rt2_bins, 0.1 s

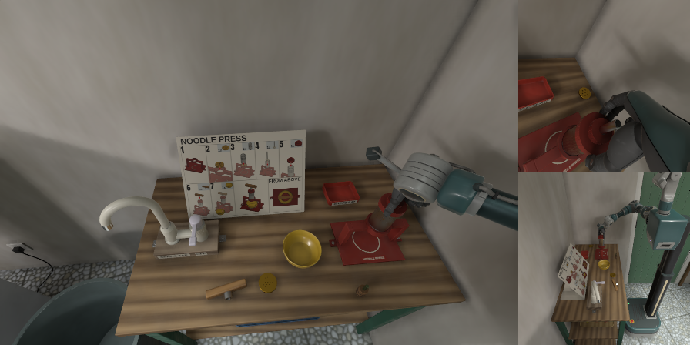R 450 -398 1027, 0 1 -100, 56 -83 -1, 63, tips 15 6 125, 24 84 126, 6 82 126, -10 40 66, -21 39 60. Base. Camera 130 -12 1543, 66 -5 -75, -7 -100 0

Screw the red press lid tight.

0 128 128 128 129 128 129 101 128 125 128 128 127 128 128 126 128 128 128 128 128 128 128 128 128 128
